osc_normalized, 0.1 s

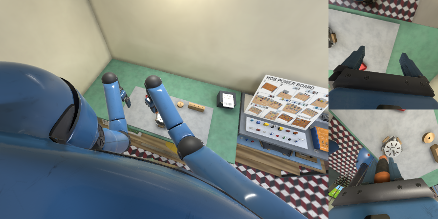R 430 243 222, 0 0 -100, 92 -39 0, 30. L 401 480 165, 0 0 -100, -10 99 0, 94. Base. Head 25 60. Camera 91 29 912, 45 21 -87, 43 -90 0

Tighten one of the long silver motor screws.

[0.005, 0.002, 0.009, 0.000, 0.000, 0.000, 0.48, 0.000, 0.000, 0.000, 0.000, 0.000, 0.000, -1.00, 0.000, 0.000, 0.000, 0.000, 0.000]
